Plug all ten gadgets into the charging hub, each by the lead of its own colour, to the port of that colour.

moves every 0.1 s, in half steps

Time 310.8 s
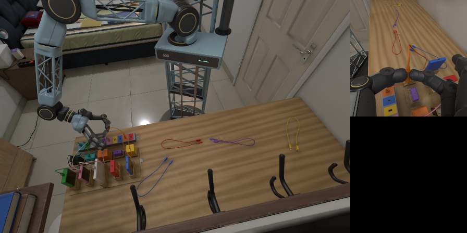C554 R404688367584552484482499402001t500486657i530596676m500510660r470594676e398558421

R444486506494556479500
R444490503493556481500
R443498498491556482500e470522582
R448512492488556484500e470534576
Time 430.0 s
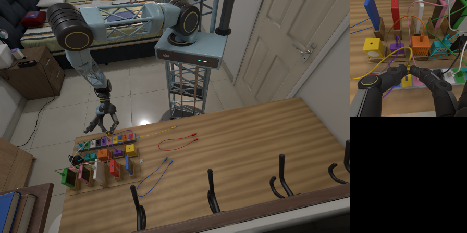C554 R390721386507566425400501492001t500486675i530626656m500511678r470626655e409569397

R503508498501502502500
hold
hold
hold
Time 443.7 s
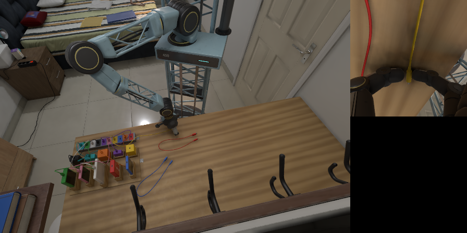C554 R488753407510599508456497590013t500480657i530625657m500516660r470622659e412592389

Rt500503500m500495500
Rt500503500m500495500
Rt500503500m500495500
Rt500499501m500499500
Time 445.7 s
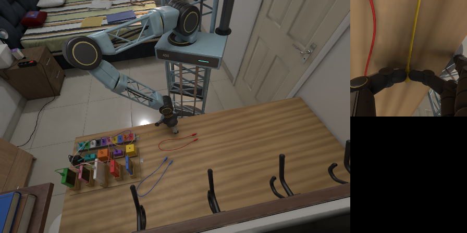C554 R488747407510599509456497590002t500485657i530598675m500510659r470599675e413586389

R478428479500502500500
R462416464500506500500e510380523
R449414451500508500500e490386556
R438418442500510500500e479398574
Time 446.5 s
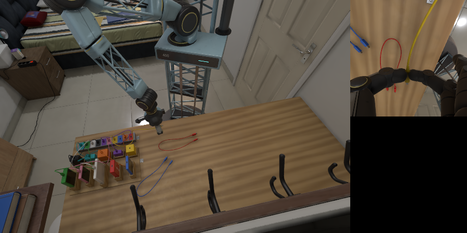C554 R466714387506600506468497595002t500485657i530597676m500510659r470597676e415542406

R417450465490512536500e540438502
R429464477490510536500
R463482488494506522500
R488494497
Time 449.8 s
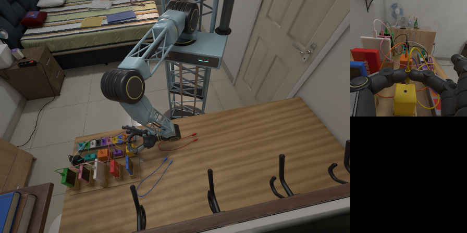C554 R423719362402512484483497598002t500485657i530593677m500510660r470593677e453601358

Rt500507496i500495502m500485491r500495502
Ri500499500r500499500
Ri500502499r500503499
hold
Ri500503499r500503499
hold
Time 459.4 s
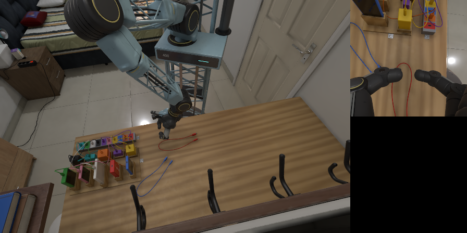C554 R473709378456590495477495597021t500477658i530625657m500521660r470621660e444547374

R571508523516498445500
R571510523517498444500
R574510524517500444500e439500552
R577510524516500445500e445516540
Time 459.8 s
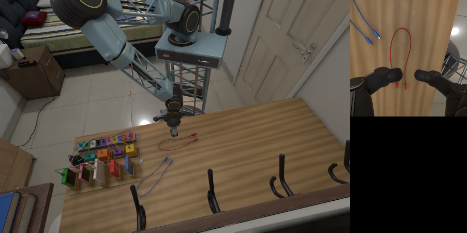C554 R490712384494600506474492596021t500476658i530625657m500521660r470621660e432544385

R580514524517500447500e450532526
R582518525516500449500
R577524521511502456500
R565530518509502465500
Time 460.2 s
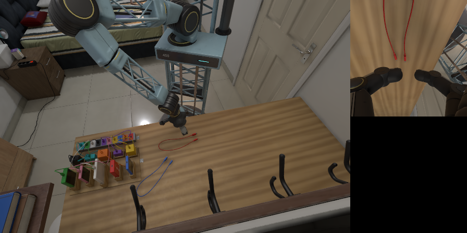C554 R508715389528595517472491595021t500476658i530625657m500521660r470621660e423554388

R540534512507500479500
R518532507503500490500
R507520502
hold
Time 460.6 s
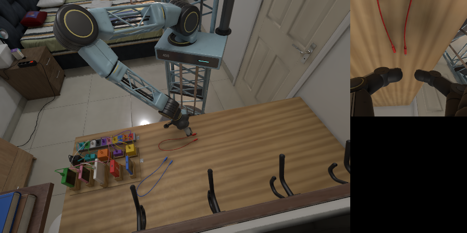C554 R514721391537591520471491595021t500476658i530625657m500521660r470621660e419565387

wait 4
R498500501
hold
hold
hold
Rt500497503m500503503
Rt500483514m500517513
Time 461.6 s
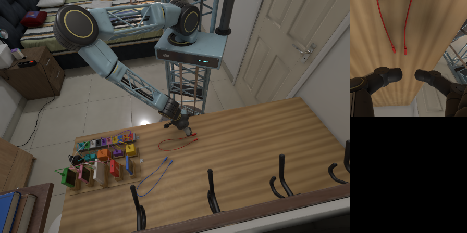C554 R513721391537591520471491595024t500475659i530625657m500523662r470621660e419565387

Rt500461521m500542520
Rt500445518m500557516
Rt500446506m500551505
Rt500466499m500532498
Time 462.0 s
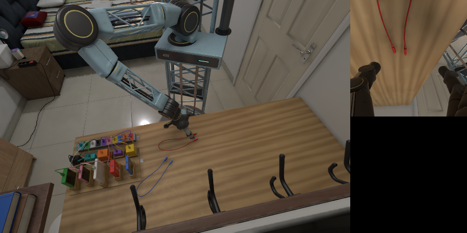C554 R513721391537591520471491595138t500420679i530625657m500582680r470621660e419565387

Rt500480496
hold
hold
Rt500502499m500496500r500504497
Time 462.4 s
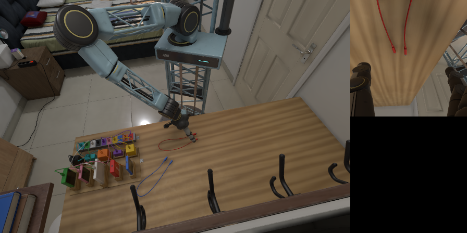C554 R513721391537591520471491595152t500407676i530625657m500590678r470621660e419565387

Rt500507500m500493500
Rt500510500m500490500
Rt500510499m500490499
Rt500509499m500490499
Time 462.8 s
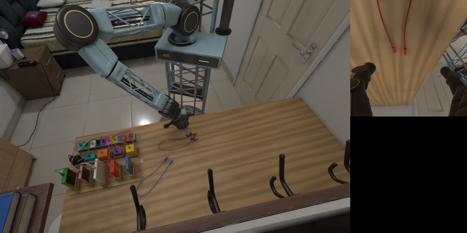C554 R513721391537591520471491595136t500419677i530625657m500578678r470624657e419565387

Rt500508499m500490500
Rt500507499m500489500
Rt500506500m500489500
Rt500507500m500488500
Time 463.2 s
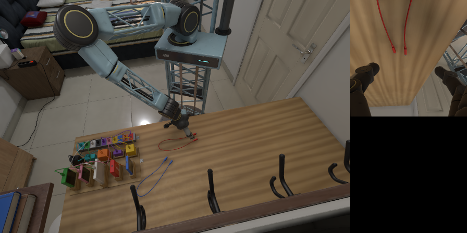C554 R513721391537591520471491595115t500427676i530625657m500565678r470625657e419565387

Rt500507500m500489500
Rt500508500m500488500
Rt500509500m500488500
Rt500509500m500488500
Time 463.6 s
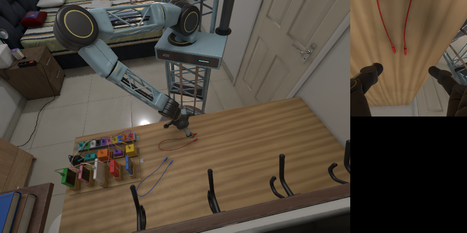C554 R513721391537591520471491595093t500435676i530625657m500551678r470625657e419565387

Rt500509500m500488500
Rt500509500m500488500
Rt500509500m500488500
Rt500510500m500488500
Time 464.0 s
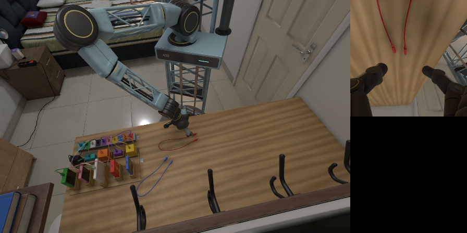C554 R513721391537591520471491595070t500444676i530625657m500537678r470625657e419565387

Rt500509500m500488500
Rt500510500m500488500
Rt500511500m500488500
Rt500512500m500495500
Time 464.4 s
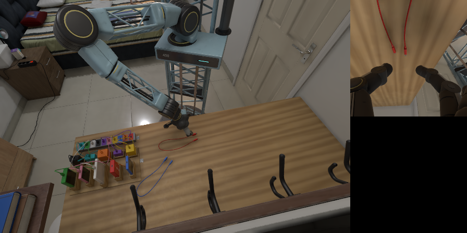C554 R513721391537591520471491595045t500455676i530625657m500524678r470625657e419565387

Rt500512500m500495500
Rt500512500m500497500
Rt500513500
Rt500513500m500498500
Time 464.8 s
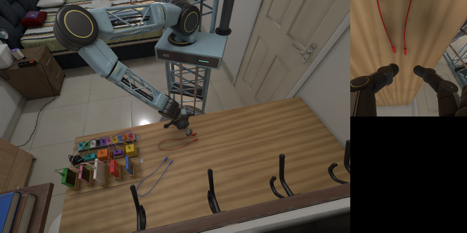C554 R513721391537591520471491595028t500469676i530625657m500520678r470625657e419565387

Rt500503499m500495499
Rt500512495i500495504m500480492r500495504
Rt500503500i500500501m500501500r500500499
Rt500504501m500505502r500501499
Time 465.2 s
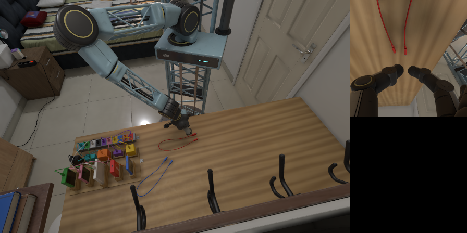C554 R513721391537591520471491595011t500477674i530623659m500511675r470622659e419565387

Rt500501502m500511504
Rt500505498i500499501m500492497r500499502
Rt500501500i500501499m500501500r500500501
hold
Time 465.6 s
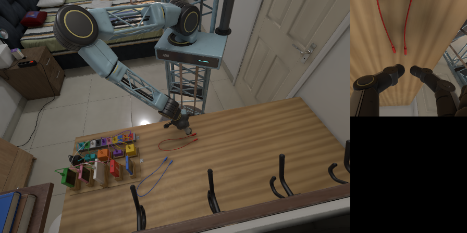C554 R513721391537591520471491595011t500479675i530623658m500514676r470624657e419565387

hold
R508524501501498492500r500501499
R518550504502498483500
R519562505503498478500e454608525
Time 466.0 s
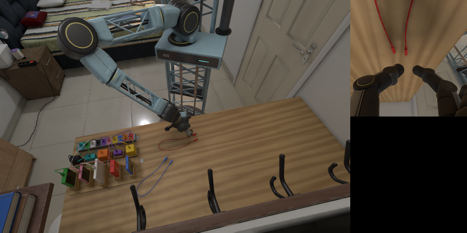C554 R516728392544587522469492595017t500478676i530625657m500519678r470623658e415575389

R519564505503498475500e453616537
R521564507505498474500e450626549
R515564506504498479500e458620553
R510562503501500484500e473606546
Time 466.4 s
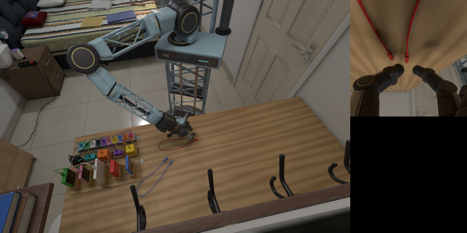C554 R520742393558578525466494594017t500478676i530625657m500519678r470623658e405601398

R506552501501500492500
R502536499500500497500
R499518498
R500506500
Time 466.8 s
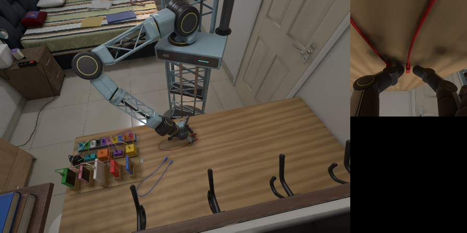C554 R521748393560576525466495594016t500479675i530625657m500519678r470623658e403612403

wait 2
Rt500502500m500498500
Rt500504500m500496500
hold
Rm500496500
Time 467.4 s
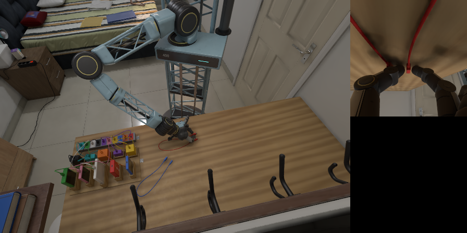C554 R521748393560576525466496594012t500480676i530625657m500516678r470623658e403612403

Rt500504500m500496500
Rt500505500m500496500
Rm500495500
Rt500505500m500495500
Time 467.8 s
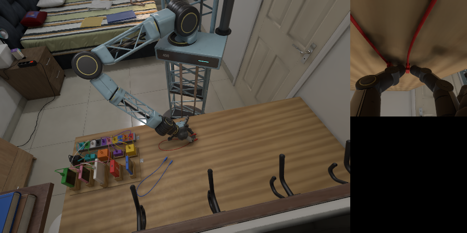C554 R521748393560576525466496594007t500482676i530625657m500512678r470623658e403612403

Rt500504499m500495498r500501499
Rt500516493i500496504m500477488r500499501
Rt500528485i500493506m500462475r500495504
Rt500533482i500493506m500456469r500492507
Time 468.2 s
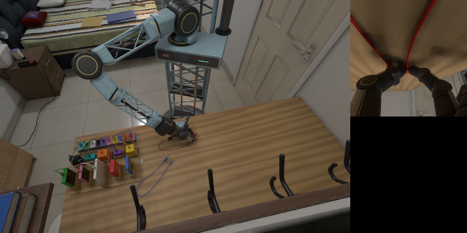C554 R521748393560576525466496594003t500483675i530622659m500509677r470621660e403612403

Rt500531483i500492506r500491507
Rt500531483i500492506r500492506
Ri500492506r500492506
Ri500492505r500492505
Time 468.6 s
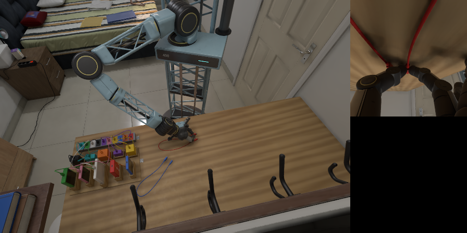C554 R521748393560576525466495594002t500484675i530614665m500509677r470612668e403612403

Ri500492505
Ri500511491r500510493
Ri500517486r500515489
Ri500517486r500514489
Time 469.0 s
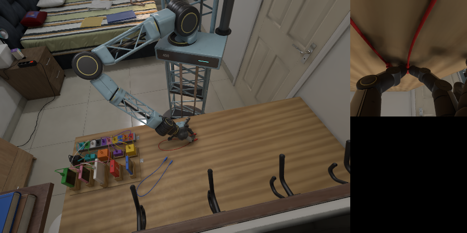C554 R521748393560576526466495594001t500485675i530620661m500510677r470616665e403612402

Ri500511490r500507494
Ri500501499r500507494
Ri500497503
Ri500496504r500507494
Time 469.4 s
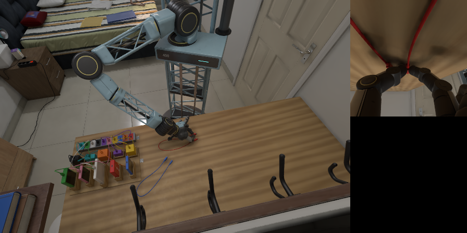C554 R521748393560576525466495594001t500485675i530628654m500510677r470622659e403612403

hold
hold
hold
R498482501
R494460499500498503500
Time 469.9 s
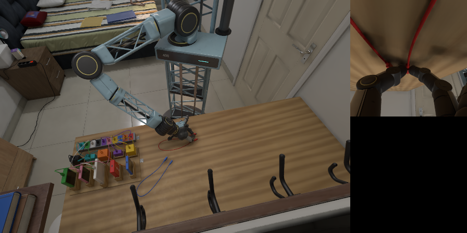C554 R521747393560576525466495594002t500485675i530626656m500510677r470625657e403611403

R485440494497494510500e498436494
R471432489493490518500e503408485
R461434489488484527500e523382464
R462440487483480533500e539384455
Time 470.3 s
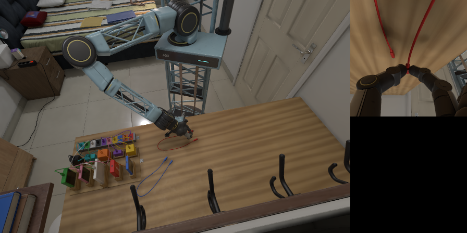C554 R514733391548584525460496592002t500485675i530626656m500510677r470625657e405591399

R462446487481476537500e542398460
R456446486478476540500e547400463
R453446485475474540500e550402466
R451448485474472538500e554402468
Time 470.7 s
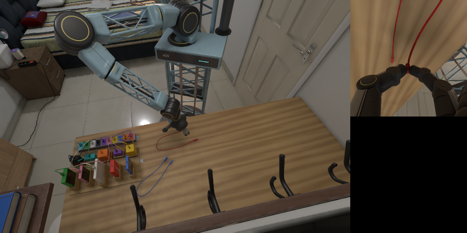C554 R504722388519597515445498583001t500485675i530626656m500510677r470625657e414569391

R442448487475468530500e552400485
R430446488479464522500e531402514
R447462493487474513500
R476484498495490506500
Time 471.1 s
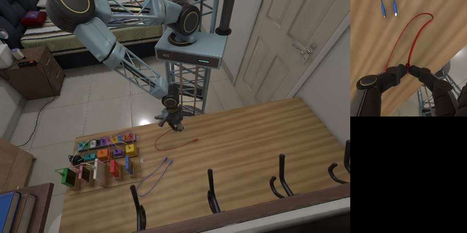C554 R491711385501600501428500569001t500485675i530626656m500510677r470625657e421550393

hold
hold
R500500500500500500500
hold
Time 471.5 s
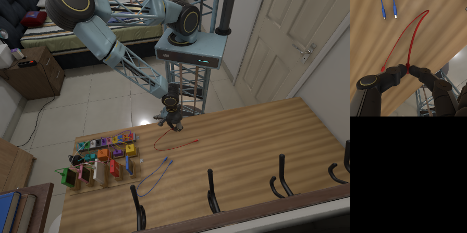C554 R491711385500600500427500568001t500485675i530626656m500510677r470625657e421550393

hold
R459482499499482498500
R418466498498464497500
R398464506498456497500
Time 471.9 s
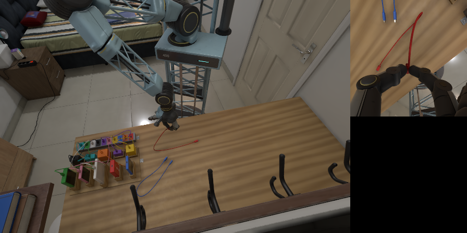C554 R482708384501600500419501558001t500485675i530626656m500510677r470625657e422540398

R396472510498456497500e517416558
R396484512496458498500e504440558
R399492520491462502500e488462557
R418498521485470504500e466488564
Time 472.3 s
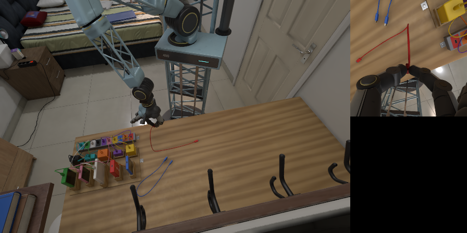C554 R460704387503600496405504530001t500485675i530626656m500510677r470625657e422526411

R441500518482480503500e446508577
R452502517481486505500e439520585
R455504514478486504500e437526592
R457504513477488503500e437532602
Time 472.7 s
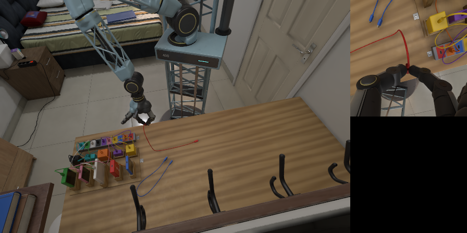C554 R449704390502598482401505515001t500485675i530626656m500510677r470625657e410529428

R457504510477490503500e437538612
R459504512474490502500e441542616
R459506512473490501500e447546622
R457508510473490501500e451552629
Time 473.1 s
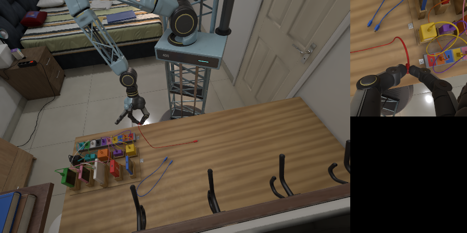C554 R440705391503594465400506506001t500485675i530626656m500510677r470625657e399537451

R456510509473492501500e455560638
R455508507472494499500e465566641
R455512507472494499500e471576646
R450520501470498500500e477596650
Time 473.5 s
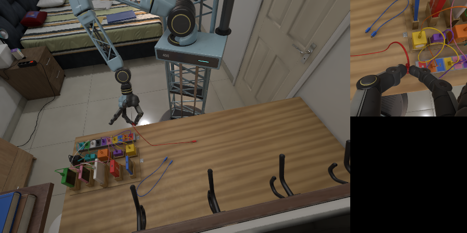C554 R430707392506585448400506498001t500485675i530626656m500510677r470625657e391549479

R449526496467502500500e485612651
R449530494467502500500e497626646
R458536492472502499500e505632628
R465544491474504500500e510630608
